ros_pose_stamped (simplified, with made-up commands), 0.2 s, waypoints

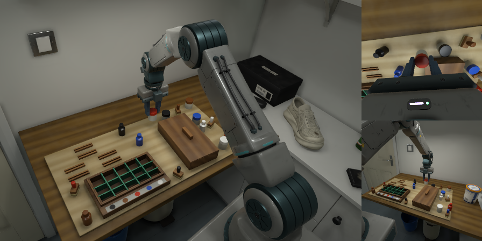R 661 -147 93, 1 0 -100, -14 -99 0, 35. Base. Camera -8 389 787, 52 -55 -65, -67 -74 9
pose: {position: {x: 0.6610, y: -0.1469, z: 0.0929}, orientation: {x: 0.997, y: -0.072, z: 0.004, w: 0.001}}
gripper: {position: 0.0349}
base: {forward: 0.0000, left: 0.0000, turn_left: 0.000}

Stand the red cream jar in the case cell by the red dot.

pose: {position: {x: 0.6399, y: -0.1108, z: 0.1167}, orientation: {x: 0.997, y: -0.071, z: 0.003, w: 0.001}}
gripper: {position: 0.0314}
